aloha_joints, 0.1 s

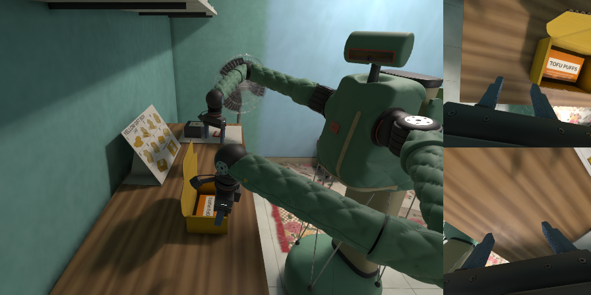R joints 114 68 -115 125 94 -83 17, 622 -352 147, 2 -1 -100, 61 -80 2, 87. L joints 83 54 -76 108 91 -85 34, 771 237 172, 10 -22 -97, -34 -92 17, 50. Torso joints 583. Base. Camera 939 815 689, -26 -86 -44, -96 29 0
[1.454, 0.938, -1.331, 1.883, 1.592, -1.488, 0.595, 0.46, 1.997, 1.185, -2.006, 2.178, 1.647, -1.446, 0.304, 0.79, 0.583, 0.000, 0.000, 0.000]

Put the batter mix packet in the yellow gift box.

[1.454, 0.938, -1.331, 1.882, 1.592, -1.489, 0.595, 0.46, 1.996, 1.276, -1.996, 2.153, 1.633, -1.491, 0.302, 0.77, 0.583, 0.000, 0.000, 0.000]
